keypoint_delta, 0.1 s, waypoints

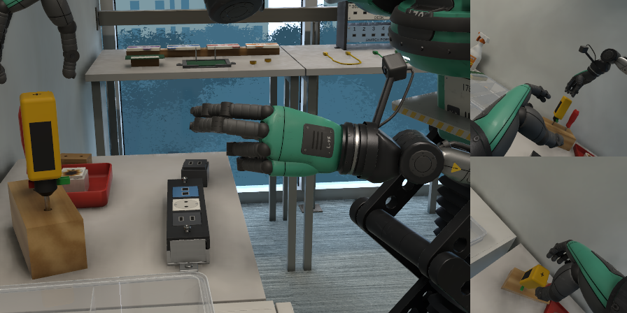R -247 136 792, 0 100 0, -94 0 -33, 66, tips 15 6 125, 21 87 125, 4 87 125, -12 88 122, -28 90 109. L -12 200 755, -80 14 59, 59 37 71, 80, tips 15 1 125, 24 -94 126, 7 -94 125, -10 -40 66, -22 -39 60. Base. Camera 394, 0 30 95, 100 1 0

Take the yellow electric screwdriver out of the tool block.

R499499501505501499496501498t500500500i500500500m500501500r500501500l500501500 L500501500498497498503501504t500500500i500500500m500501500r500500500l500500500 B500499500
